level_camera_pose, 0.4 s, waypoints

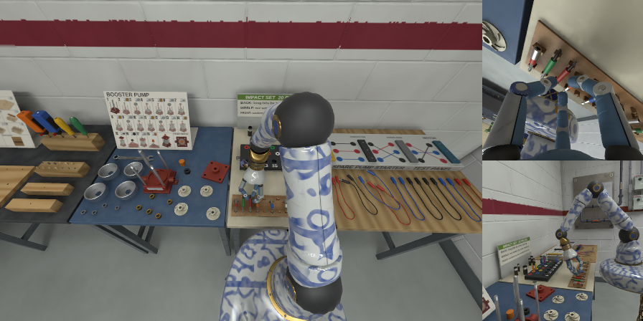R 45 669 347, -9 93 -37, 99 11 4, 21, tips 0 -18 146, 16 9 146, -17 10 147. Base. Camera 728, 0 78 63, 100 0 0
R511667337491593463599511504021t500500500i500500500m500500500 B500500500

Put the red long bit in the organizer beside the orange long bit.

R512675336491593463599511504021t500501500i499500500m502499500
